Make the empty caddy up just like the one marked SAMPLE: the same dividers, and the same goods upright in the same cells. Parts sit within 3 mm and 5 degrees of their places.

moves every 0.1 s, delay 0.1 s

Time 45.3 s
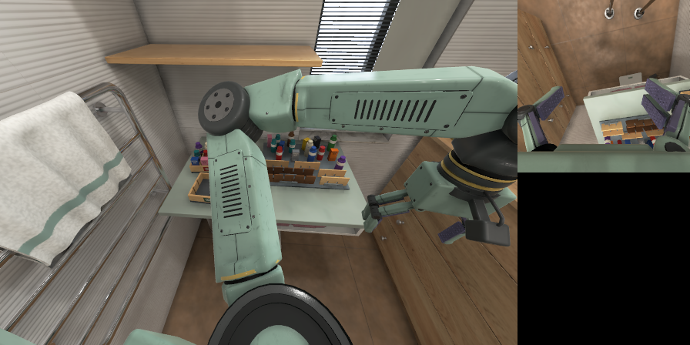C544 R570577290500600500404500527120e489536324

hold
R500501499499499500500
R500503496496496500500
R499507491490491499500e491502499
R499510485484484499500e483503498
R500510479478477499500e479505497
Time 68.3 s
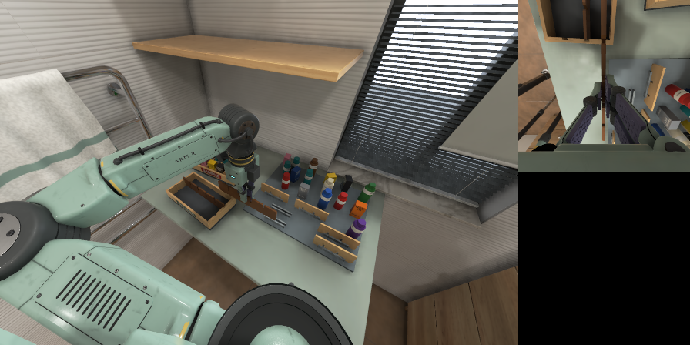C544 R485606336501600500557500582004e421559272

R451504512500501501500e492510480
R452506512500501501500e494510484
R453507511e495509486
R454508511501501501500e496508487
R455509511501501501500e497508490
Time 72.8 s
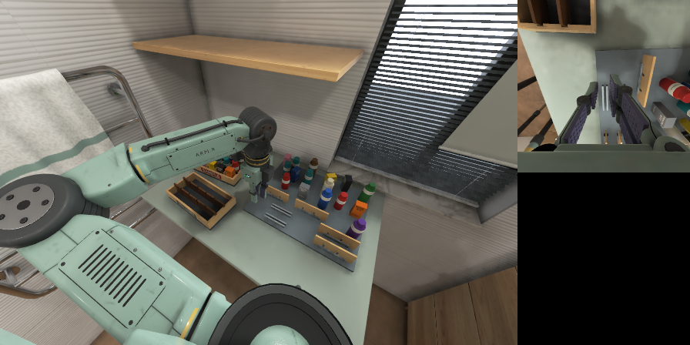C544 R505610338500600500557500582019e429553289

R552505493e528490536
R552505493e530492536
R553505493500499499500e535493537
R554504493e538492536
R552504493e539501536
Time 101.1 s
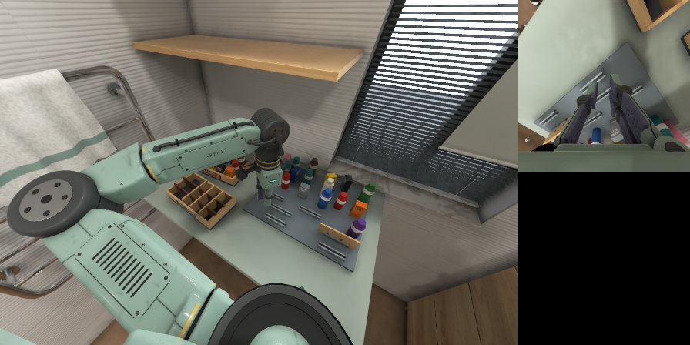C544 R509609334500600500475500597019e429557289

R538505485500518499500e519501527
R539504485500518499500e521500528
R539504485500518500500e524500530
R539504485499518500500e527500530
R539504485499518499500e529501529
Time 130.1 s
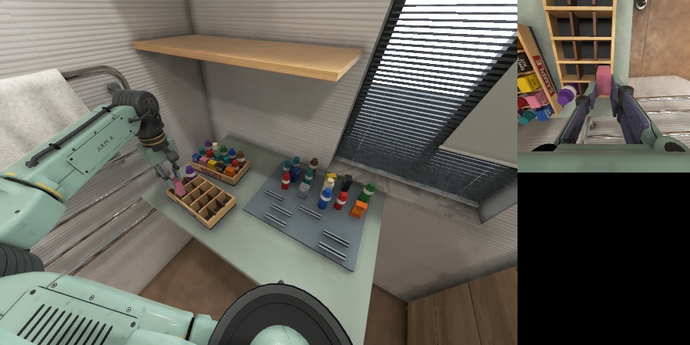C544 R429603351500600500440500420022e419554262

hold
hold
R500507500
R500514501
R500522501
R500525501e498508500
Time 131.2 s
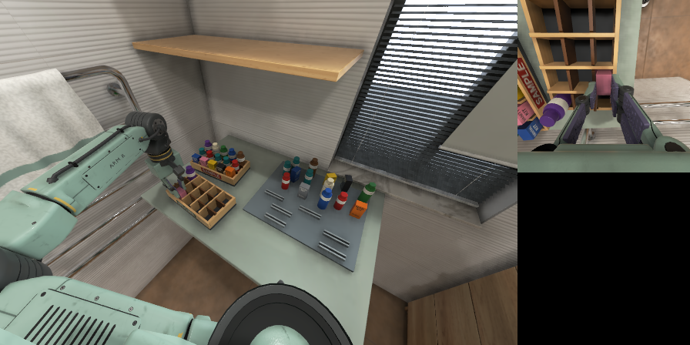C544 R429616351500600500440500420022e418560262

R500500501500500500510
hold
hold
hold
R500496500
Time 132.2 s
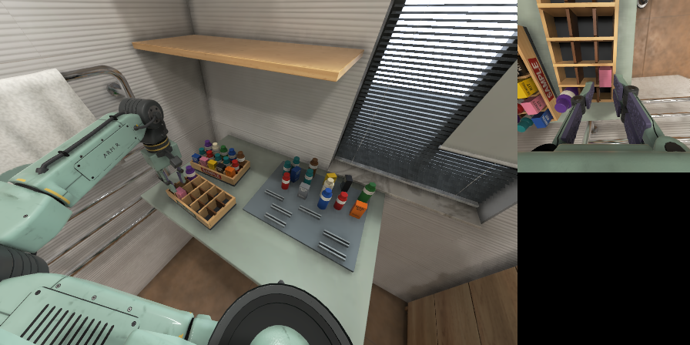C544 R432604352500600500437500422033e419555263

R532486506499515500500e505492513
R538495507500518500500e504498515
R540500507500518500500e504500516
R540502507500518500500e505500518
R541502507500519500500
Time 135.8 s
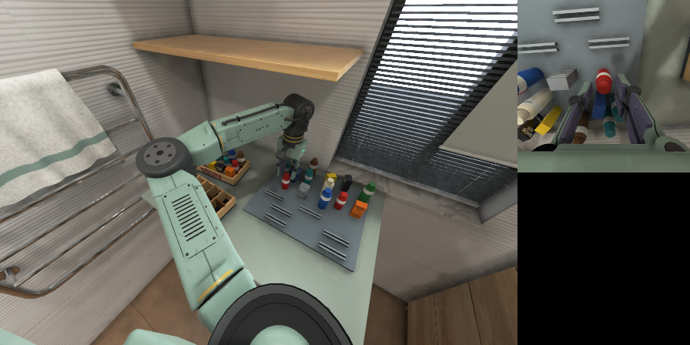C544 R528613368500600500420500560037e453561318

hold
hold
hold
hold
R500500500500500500493
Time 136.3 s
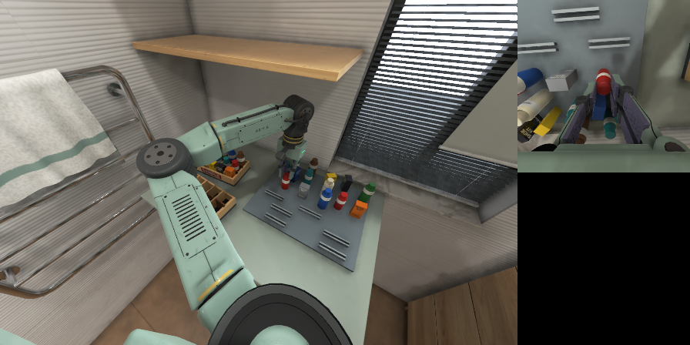C544 R528613368500600500420500560022e453561318

R500500500500500500504
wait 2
R500493500
R498485500e501489498
R493475499
R485471498
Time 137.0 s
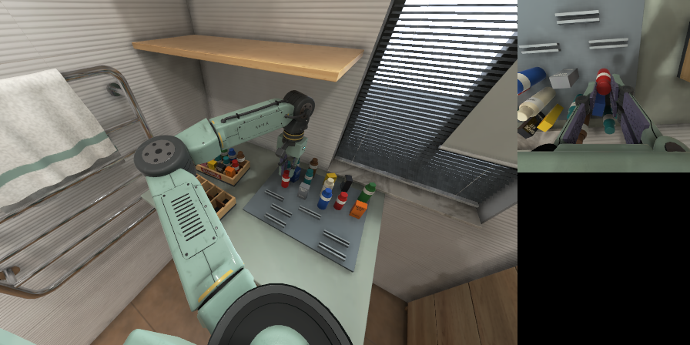C544 R527609368500600500420500560022e453559318

R471477496
R459487495e475497478
R451493494e471500473
R450497494499500500500e472502472
R450498494e474504472
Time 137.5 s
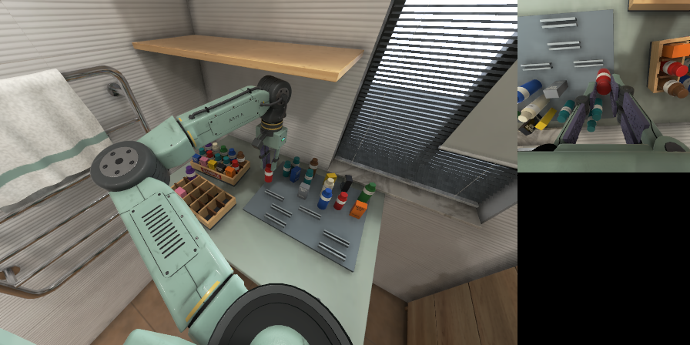C544 R505600365500600500420500560022e440556305

R449498494e476504472
R448498494e478504472
R448498494e481495469
R448498494e484488467
R449498494e486493470
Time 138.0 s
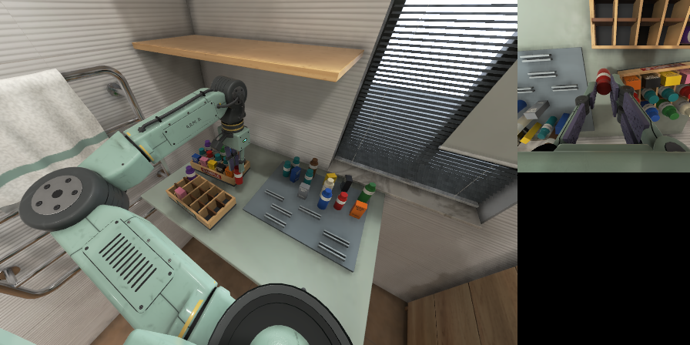C544 R477599362500600500420500560022e428555288

R449498494e487500473
R449498494e488503475
R448498494e490504478
R448498494e491504479
R454498494e493504483
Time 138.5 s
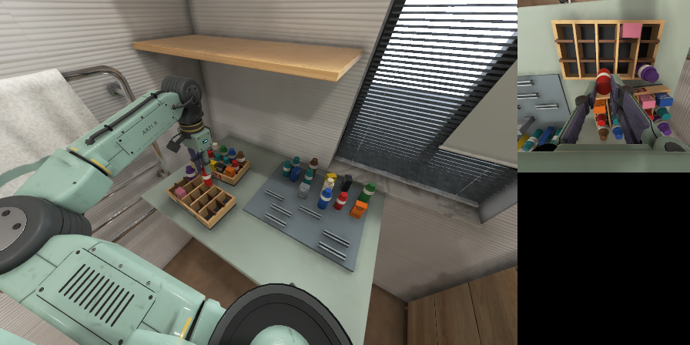C544 R452598359501600500420501560022e423556277

R460499495e495502487
R474502497
R487505498
R496504500
hold
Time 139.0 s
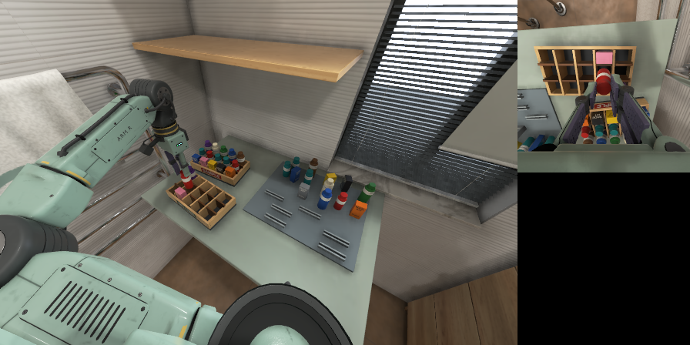C544 R436599358500600500420500560022e420558271

hold
hold
R500506500
R500514500
R500522500
R500526500e497511497
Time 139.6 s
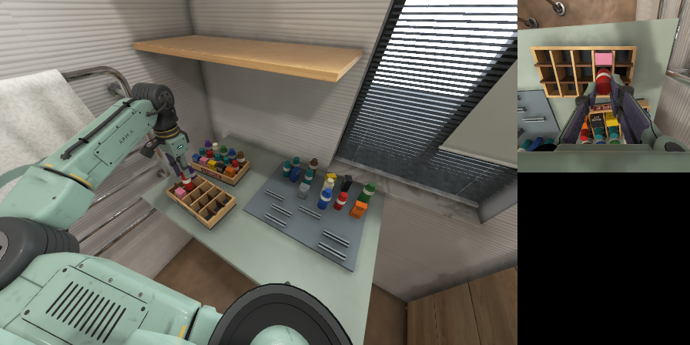C544 R436603358500600500420500560022e420562271

R500524500
R500517499
R500509500
R500503500
hold
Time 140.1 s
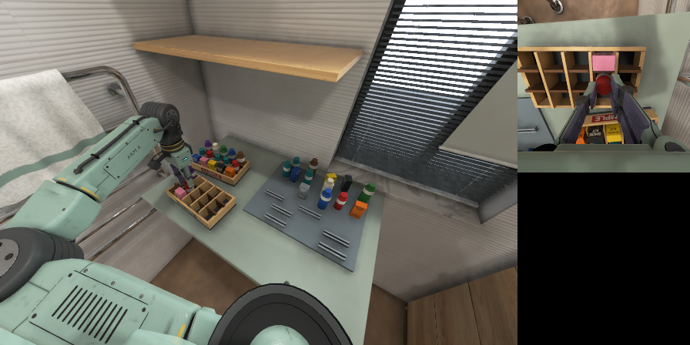C544 R436613358500600500420500560022e419565270

hold
R500500500500500500510
hold
hold
hold
hold
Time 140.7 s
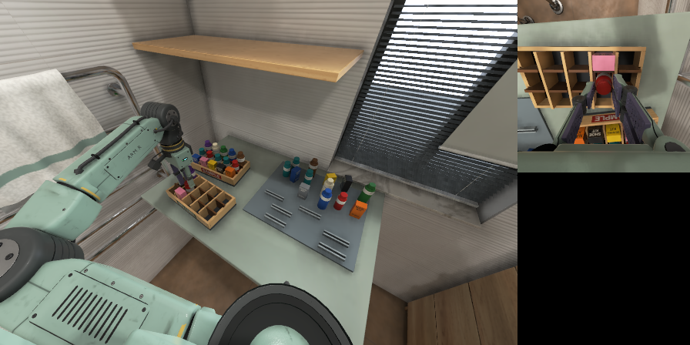C544 R436613358500600500420500560032e419565270

hold
R500496500
R500488500
R503478500
R507468499501500499500e504482502
R518469498501500499503
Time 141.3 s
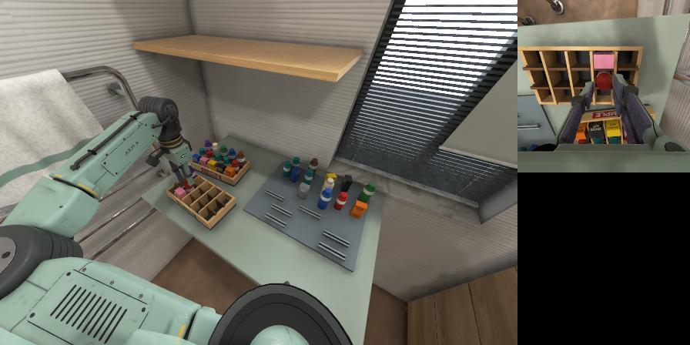C544 R437606358500600500420500560032e420561270

R532478496502500498500
R544490496504500497500e501496500
R550497495504500497500e500500500
R555500493504500497500e501501504
R555502494504500496500e501501505
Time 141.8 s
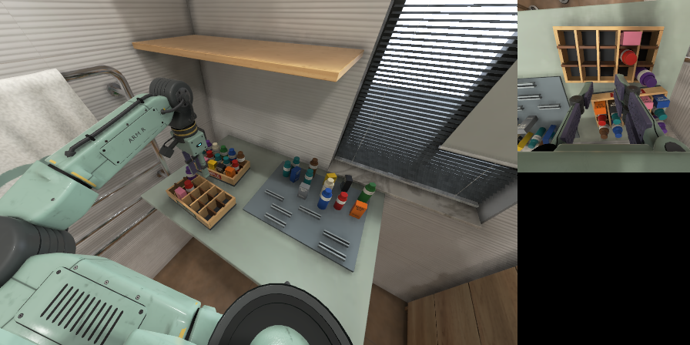C544 R458597355504600506420499560035e421558271

R556502494504500496500e503500510
R556502494504500496500e504499512
R556502494504500496500e505499514
R554501494504500496500e506500517
R556501494504500496500e508497520
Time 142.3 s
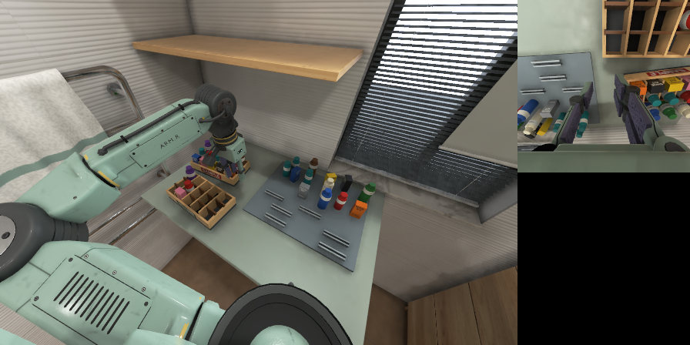C544 R485598352509599513420499560035e423557276

R555502494505500496500e511494521
R556502494505500496500e513494524
R555501494504500495500e516494526
R556501494504500495500e519492528
R555502494504500496500e522491529
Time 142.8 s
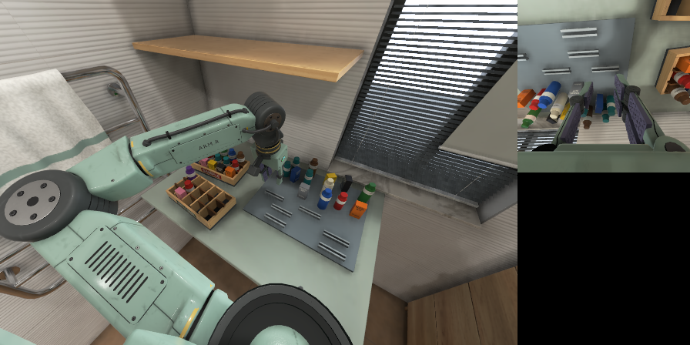C544 R518599348516596522419500559035e432552292

R554502494505500496500e525489529
R555501494505500496500e529489530
R553500495504501496500e531493531
R551501495504501496500e532506535
R544501495504500497500e530508531
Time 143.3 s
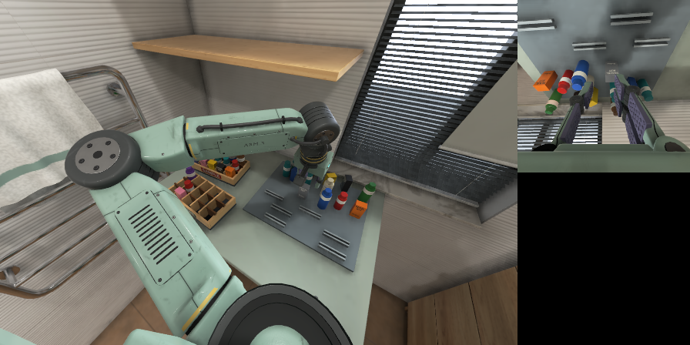C544 R545600345521593529420500559035e444548305

R530501496503500498500e522502519
R516500499
R506499500
hold
hold
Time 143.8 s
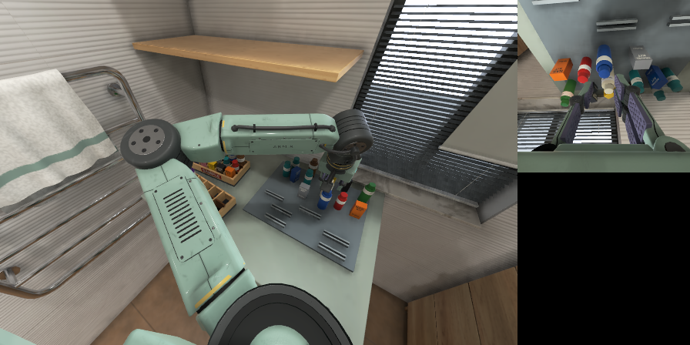C544 R559600343524591533420500560035e455549315

hold
R499505500
R499510500
R499516500
R499519500
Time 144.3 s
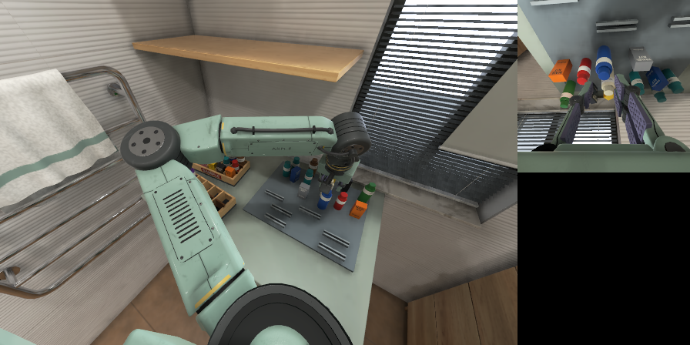C544 R559603344524591533420500560035e454551316

R500517500
R500512500500500499478e499503500
R500507500
R500504500
hold
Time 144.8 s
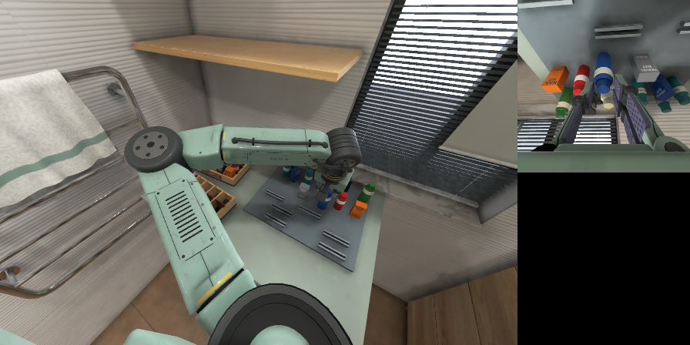C544 R559610344525591533420500560028e453553316

hold
hold
hold
R500495500
R499486500
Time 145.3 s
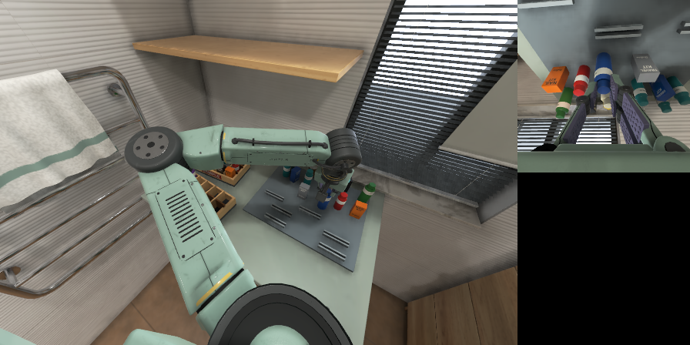C544 R559610343525591533420500560020e453553316

R495472501
R489463501
R477466502e482491481
R464474503
R455480504
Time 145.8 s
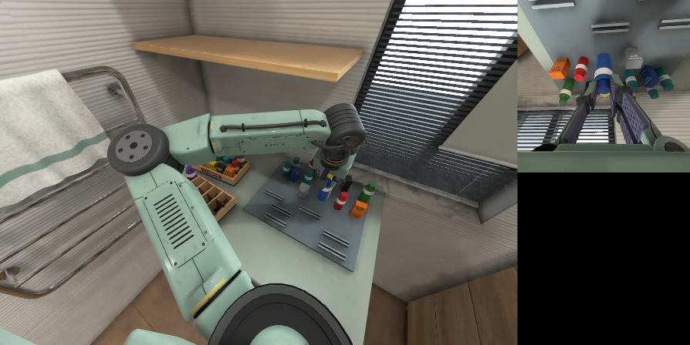C544 R551594344525591533420500560020e445550308

R451484504
R449487504e469512466
R449489504e471511464
R448491504
R447493505
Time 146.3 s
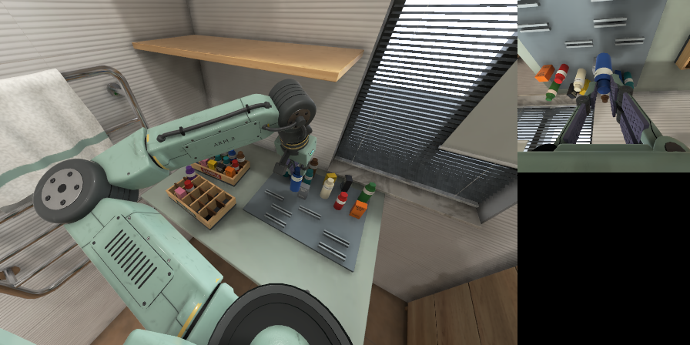C544 R525586346525591533420501560020e428558289

R448495505
R447497504e482517467
R447500504e485516468
R446503504e488516470
R448505505e490517473
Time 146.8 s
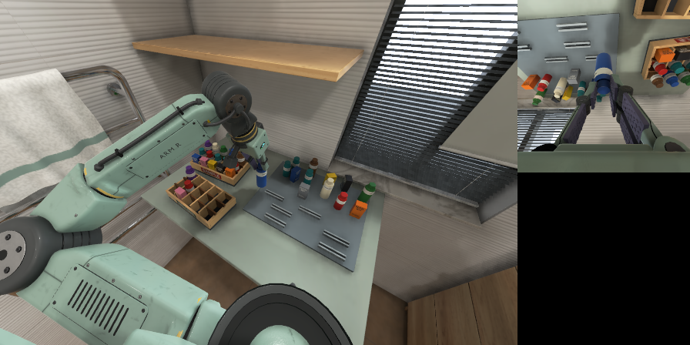C544 R496585349525591533420501560020e419568272

R449507504e493517477
R448509504e494516477
R450511504
R456512504
R464514503
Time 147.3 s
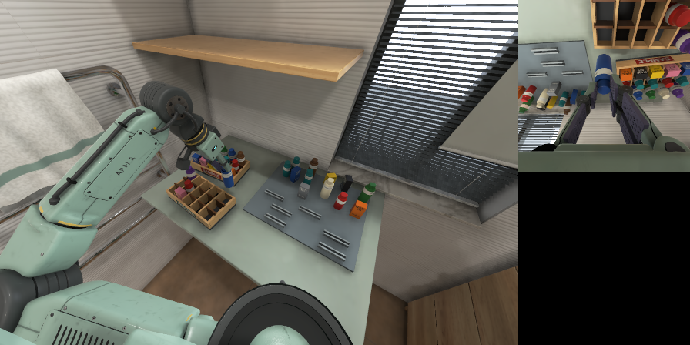C544 R468589351526591533420501560020e416578260

R478515502
R491514501
R497508500e500500497
hold
hold
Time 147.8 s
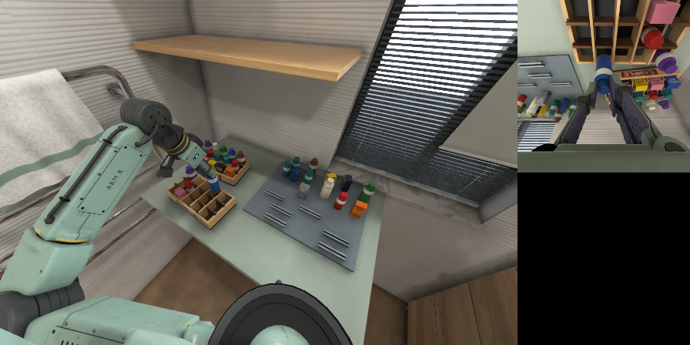C544 R460595352525591533420500560020e415582257

R501500500
hold
R500499500499500501500
hold
R500500500498500502500
R500501500497500502500
